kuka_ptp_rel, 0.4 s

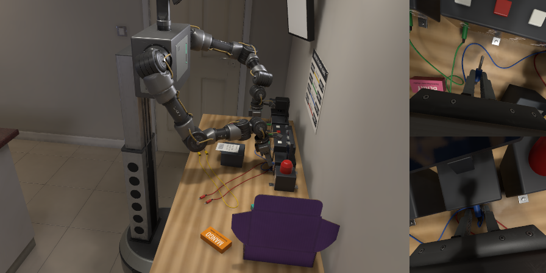R joints 23 -4 -30 79 8 -80 20, 593 -70 53, 38 3 -93, 5 -100 -1, 28. L joints 74 25 -100 92 -73 -18 159, 506 182 102, 6 0 -100, 5 -100 0, 13. Torso joints 932. Base. Camera 523 -1516 962, -16 86 -48, 98 19 2

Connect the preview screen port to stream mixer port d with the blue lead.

R: PTP_REL {A1 -0.78, A2 0.88, A3 -0.92, A4 4.36, A5 0.57, A6 -3.26, A7 0.25}
R: GRIP(30.3)
L: PTP_REL {A1 0.01, A2 0.02, A3 0.00, A4 0.14, A5 -0.04, A6 -0.06, A7 0.12}
L: GRIP(0.0)
